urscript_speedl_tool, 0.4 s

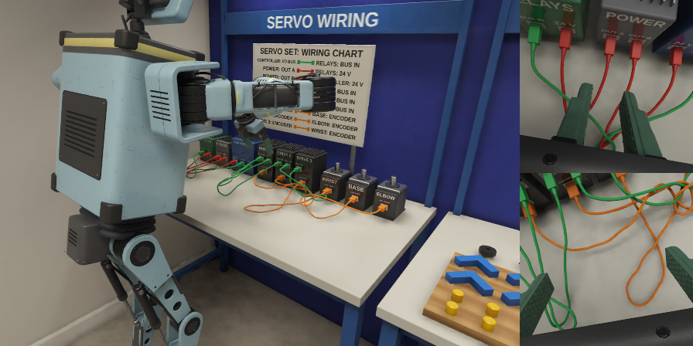R 4 349 1232, 35 89 30, 65 0 -76, 110. L -261 407 1572, 34 87 36, 72 0 -70, 28. Base. Camera 566, 1 34 94, 100 -2 0

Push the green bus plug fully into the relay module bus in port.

speedl(in_tool([0.000, 0.000, 0.000, 0.00, 0.00, 0.00]), a=5) # right
rq_move(1) # right
speedl(in_tool([-0.062, 0.150, -0.105, -0.07, -0.02, 0.15]), a=5) # left
rq_move(191) # left
set_base([0.000, 0.000, 0.000])
